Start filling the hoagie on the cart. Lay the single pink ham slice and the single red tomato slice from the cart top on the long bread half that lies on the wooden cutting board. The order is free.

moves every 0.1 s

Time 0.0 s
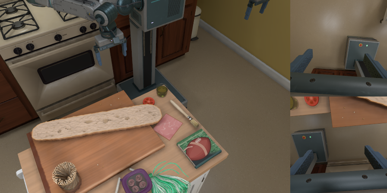C549 R463668452500600500415500447110e385615499 L650673548500600500415500448110e630569621

R500499501 L500499501
R500497501 L500498501
R500494502e501494500 L500494501e500495499
R499489502e500490500 L500489502e500490499
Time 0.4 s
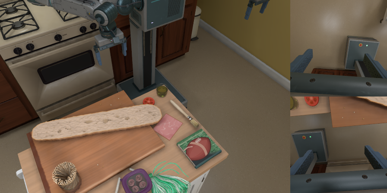C549 R463668452500600500415500447110e385613500 L650672547500600501415500448110e630569621

R499482502e500485499 L500482502e501483499
R499477502e500477499 L499477502e501477499
R500471501e501469501 L499471501e500472499
R500466501e503462503 L500466501e498469500
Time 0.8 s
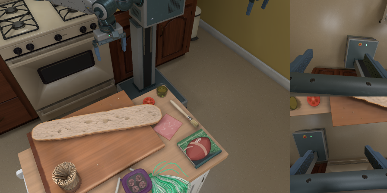C549 R463661452500600500415500447110e385608500 L649665547500600501415500448110e630563621

R500465501e503461503 L500465501e497469500
R500466502e502465502 L500467502e498470500
R500468502e501468501 L500469502e500471499
R499469501e501469500 L500470501e500471499
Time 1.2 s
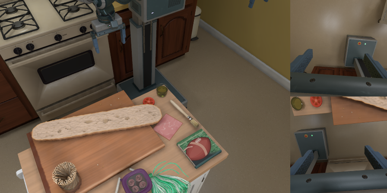C549 R463650452500600500415500447110e386597500 L649655548500600501415500447110e629553622

R499469501e501469500 L500470501e500471499
R500471501e501470500 L500471501e500471498
R500470501e501469500 L500470501e500471499
R500471502e501470500 L500471501e501471499
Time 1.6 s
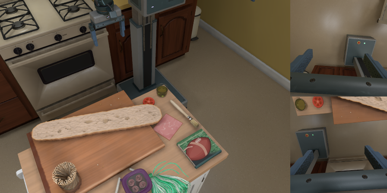C549 R463641452500600500415500447110e386588500 L649646547500600501415500448110e629544622

R500469502e501469500 L500470502e500471499
R500470502e500471499 L500471502e501471499
R499470501e500470499 L500470502e501470499
R499470501e501469499 L500470501e500470498
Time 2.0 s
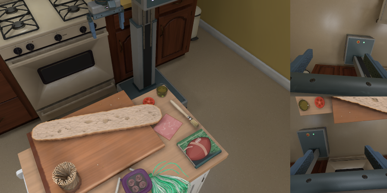C549 R463633452500600500415500447110e386579500 L650638548500600501415500448110e629535622

R499469501e501468500 L500469501e499470498
R500469502e501468501 L500469501e499471499
R500471502e501471500 L500471501e500472499
R500472502e501472500 L500472502e501473499
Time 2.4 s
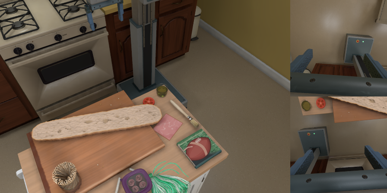C549 R463623452500600500415500447110e386570500 L650627547500600501415500448110e629526622

R500471502e501471500 L500472502e500472499
R500471501e501470500 L500472502e501472499
R500471501e501470500 L500471501e500471498
R499471501e501471499 L500471501e500471498
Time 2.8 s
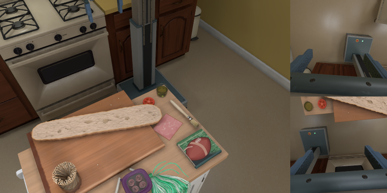C549 R463615452500600500415500447110e386561500 L650619547500600501415500448110e629517622

R499472502e500472499 L500472501e501472498
R499474502e499476498 L500475502e502473498
R500479502e499481496 L500480502e504476497
R500485502e499487497 L499486502e503482497
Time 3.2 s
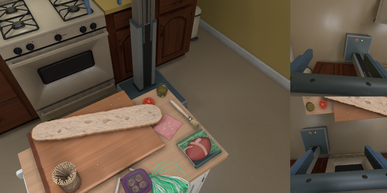C549 R463607452500600500415500447110e385554500 L650612548500600501415501448110e629509622

hold
hold
L500497501
hold
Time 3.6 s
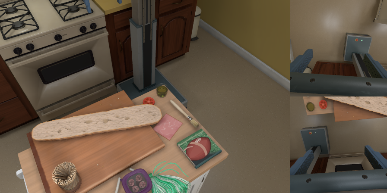C549 R463606452500600500415500447110e385552499 L649611547500600501415500448110e630507621

hold
hold
hold
R499499501
R499500500
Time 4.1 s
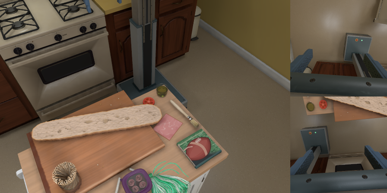C549 R463606452500600500415500447110e385552499 L649610547500600501415500448110e630506621

R499503497499499499500
R499506495
R499509491498498499500
R499513489498497498500
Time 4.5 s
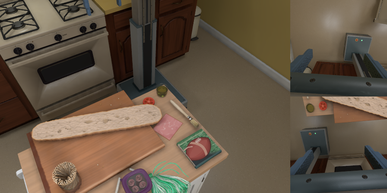C549 R462608450501600499416500446110e385556498 L649610547500600501415500448110e630506621

R499517485497496498500
R499521483497496497500
R499525480496496497500
R500529479496496497500
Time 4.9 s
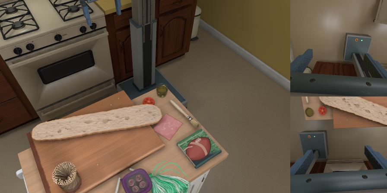C549 R462615444504600496418501443110e383567494 L650610547500600501415500448110e630506621

R502533478495496497500
R503537477495496497500e502562487
R505540477495496496500e506571485
R507544478495496496500
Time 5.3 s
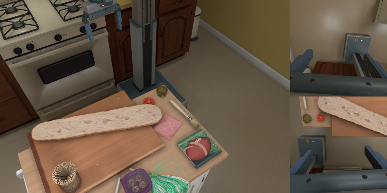C549 R463627436508599491421501439110e383585489 L649610547500600501415500448110e630506621

R509547479495497497500
R511550480495498497500
R514552482495498497500
R517554485496499497500
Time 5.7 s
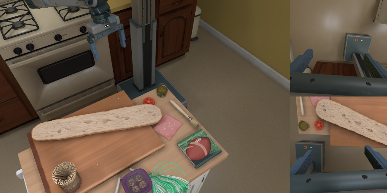C549 R466641430512599487422501437110e387609487 L649610547500600501415500448110e630507621

R520555488496499498500
R522556491497500498500
R523555493
R525553496498501499500
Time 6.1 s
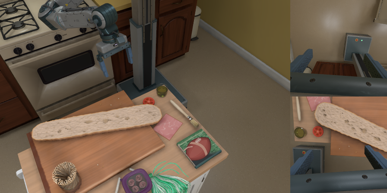C549 R473661426514598484423501436110e397634488 L649610547500600501415501448110e630507621

R526551499499502500500
R527549501499502501500
R528546504500502502500
R529544507501502502500
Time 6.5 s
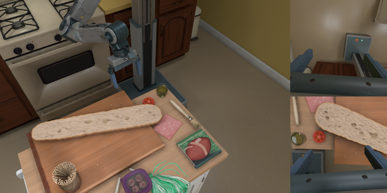C549 R482677426513598483422500438110e412656492 L649610547500600501415501448110e630506621

R529541510502502502500
R529537513502502502500
R529534514502502502500
R528530515502501502500
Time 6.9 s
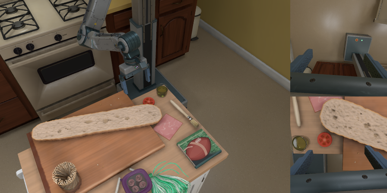C549 R490688428511598485420500439110e428670498 L650610547500600501415500448110e630506621

R526526515503501502500
R523522514
R520518513503500502500
R517514512
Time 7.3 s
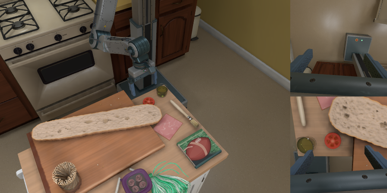C549 R499696433509599488420500440110e441678503 L650610547500600501415500448110e630506621

R514510510502500501500
R510507508
R506504506
hold
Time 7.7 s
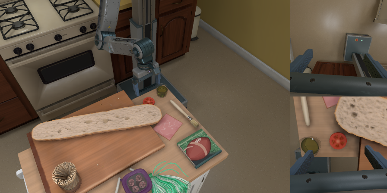C549 R502699435508599490420500440110e447681506 L650610548500600501415500448110e630506621

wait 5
R499498501
hold
hold
hold
R499500501500502500463
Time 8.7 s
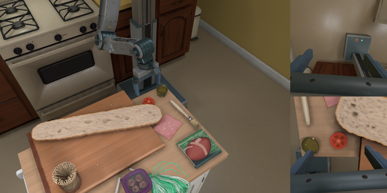C549 R502699435508599490420500440110e447681506 L650610547500600501415500448110e630507621

R499501501501503500500
R499502501501504500500
R499502501501505500500
R500502500501506500500
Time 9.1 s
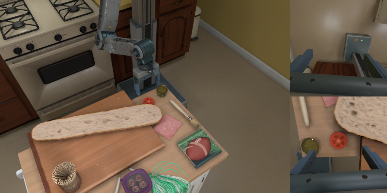C549 R502700435507599490417501444089e447681506 L650610547500600501415500448110e630507621

R500503500501506500500
R500503500502507501500
R500504501502508501500
R500505501502510500500
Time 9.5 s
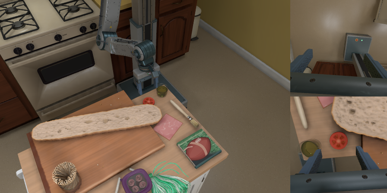C549 R502701435506599492413501450073e449682506 L650610547500600501415500448110e630507621

R500506501502512500500
R500508500503515500500
R500511500503518501500
R500513500504521501500
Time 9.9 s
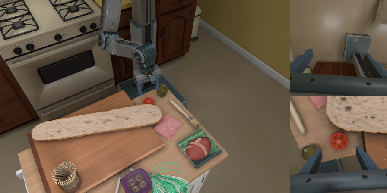C549 R502704435505600494407502463073e450682507 L650610548500600501415500448110e630507621

R500515500504522501500
R500518500504523501500
R500521500504522502500
R500527500503517502500
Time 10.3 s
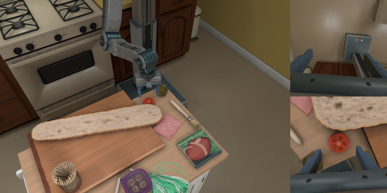C549 R503710435502600498401502489073e453683508 L650610547500600501415500448110e630507621

R499531500502512502500
R499530501
R499526501501503501500
R499520501
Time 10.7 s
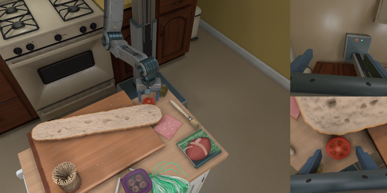C549 R503719435500600499400500497073e455684510 L650610547500600501415500448110e630507621

R499515501
R499511501
R499507501500500500500
R499504501
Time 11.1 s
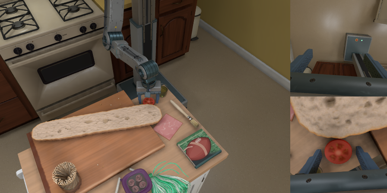C549 R503723435500600500400500497073e456685511 L650610547500600501415500448110e630507622

hold
hold
R499501501
R499502501
R499503501
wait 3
R499501501500500500497
R499500501
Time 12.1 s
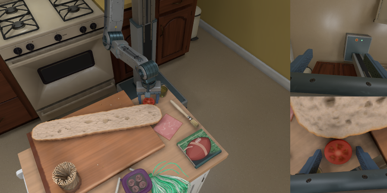C549 R503723435500600500400500497073e456685511 L650610548500600500415500448110e630507621

R499499501
R499499501500500500496
hold
R499499501500500500497
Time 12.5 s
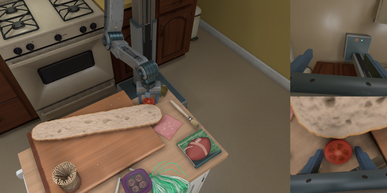C549 R503723435500600500400500497069e456685511 L650610547500600501415500448110e630507621

hold
R499499501500500500497
hold
R500499500500500500497
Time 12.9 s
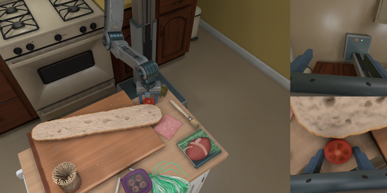C549 R502723435500600500400500497063e456685511 L650610548500600501415500448110e630507621

hold
R500499500500500500497
hold
hold
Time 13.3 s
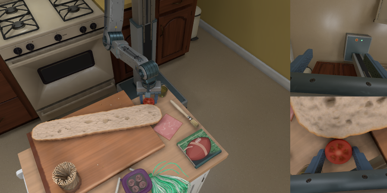C549 R503723435500600500400500497058e456685511 L650610548500600501415500448110e630507621

hold
R499499501500500500497
R499499501500500500496
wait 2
R499494500
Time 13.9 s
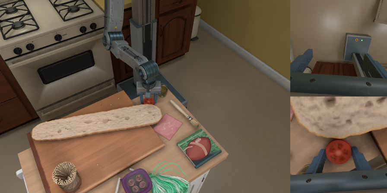C549 R503723435500600500400500497055e456685511 L650610547500600501415500448110e630507621

R499487500499500499500
R499477500498500498500
R499468500497500498500
R496459497496499497500
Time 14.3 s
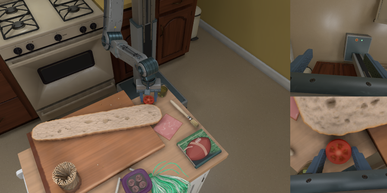C549 R503718435501600498400501497055e454684510 L650610547500600501415500448110e630507621

R490454494496498497500
R475460484497495498500
R460471476498492499500
R447484468500489500500
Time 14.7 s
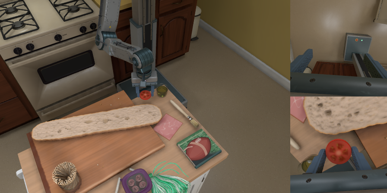C549 R497706431503600495400503493055e446680504 L650610548500600500415500448110e630507621

R441493465501488501500
R438497464501488502500
R438499464501488502500
R438499464501488502500
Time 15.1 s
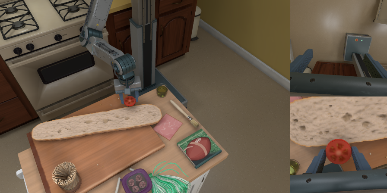C549 R478705420503600496402502480055e430670496 L649610547500600501415500448110e630507622

R438499464501488502500
R438498464501487502500
R439499464501487501500
R442499466501488501500
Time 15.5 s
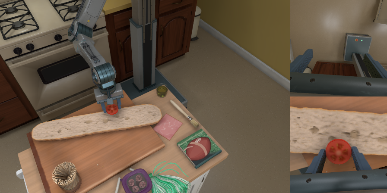C549 R459705408501600499406501466055e420660491 L650610547500600500415500448110e630507622

R447499469501489501500
R456498475501491501500
R466498481501493501500
R479498489500496501500
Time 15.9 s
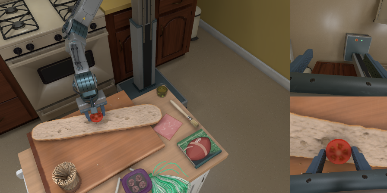C549 R446705400501600500410501457055e417654486 L649610547500600501415501448110e630507621

hold
hold
hold
hold
hold
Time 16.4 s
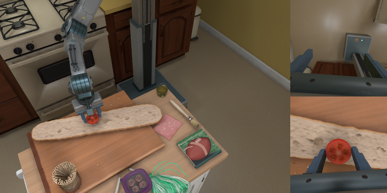C549 R441705398500600500411500455055e417653485 L649610547500600501415500448110e630507621

hold
hold
R501498502
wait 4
R500504501
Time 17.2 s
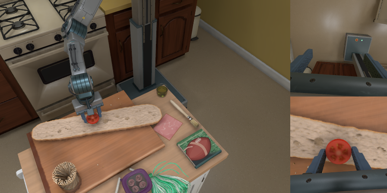C549 R442705398500600500411500455055e417654485 L649610547500600501415501448110e630507621

R500510501
R500514501
R500514501
R500512501
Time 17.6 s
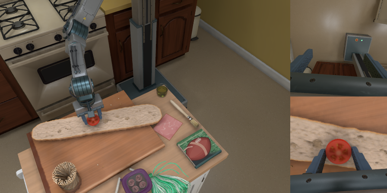C549 R442709398500600500411500455055e418655486 L649610547500600501415500448110e630507621

R500509501
R500506501
R500504501
hold
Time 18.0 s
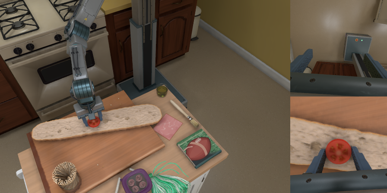C549 R442712398500600500411500455055e419656486 L649610547500600501415500448110e630507621

hold
hold
R500499502500500500517
hold
hold
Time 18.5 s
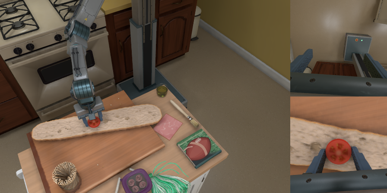C549 R442712398500600500411500455062e419656486 L649610547500600501415500448110e630507621

R500498501
hold
hold
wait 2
R500492501
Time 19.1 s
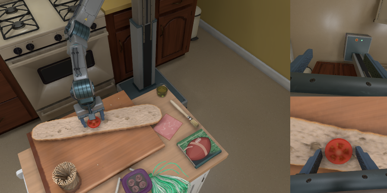C549 R442712398500600500411500455072e419656486 L649610547500600501415500448110e630507621

R502484501
R508473501500499500500
R518468501500497500473
R537472501500494500500
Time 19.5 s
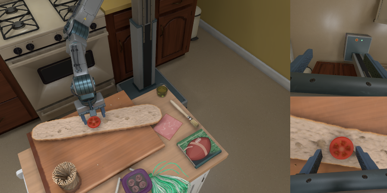C549 R445705398500600500411500454072e419655485 L649610547500600501415501448110e630507621

R555482501500491500500
R568491500500489500500
R573496500500488500500
R575497500500488500500
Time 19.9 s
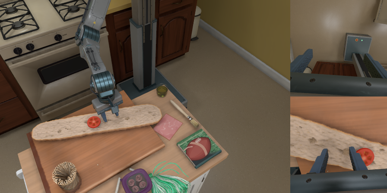C549 R465702397500600500417500444045e432660482 L650610547500600501415501448110e629506621

R575498500499488500500
R575498500499488500500
R575498500499487500500
R575498500500487500500
